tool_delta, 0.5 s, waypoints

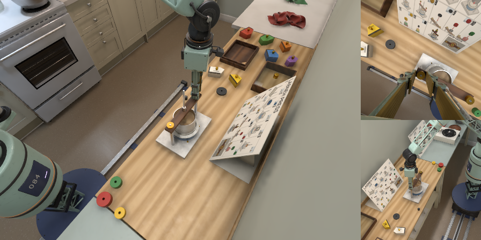R 52 616 568, 0 100 0, -25 0 -97, 37. Base. Camera 1626, -3 83 56, 100 3 0

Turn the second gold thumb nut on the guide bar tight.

R500500500500500473482 B500500500
